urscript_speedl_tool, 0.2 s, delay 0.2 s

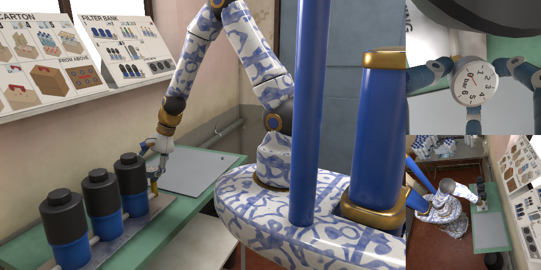R -195 437 915, -37 93 1, -44 -19 88, 45, tips 0 -32 146, 25 16 146, -26 16 146. Base. Camera 541, -2 32 95, 100 5 0

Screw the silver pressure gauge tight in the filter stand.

speedl(in_tool([-0.001, 0.002, 0.001, -0.04, -0.03, 0.06]), a=5)
rq_move(201)
set_thumb([0.000, 0.000, 0.000])
set_index([-0.001, -0.006, -0.007])
set_middle([0.000, 0.000, 0.000])
set_base([0.000, 0.000, 0.00])
